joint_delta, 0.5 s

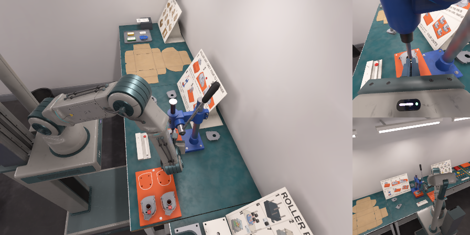R joints 25 56 -3 109 70 69 15, 514 -17 97, 19 87 -46, 98 -21 0, 2. Torso joints 598. Camera 398 -526 888, 16 62 -77, 98 -22 2

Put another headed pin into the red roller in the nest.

R500494500509508494502498
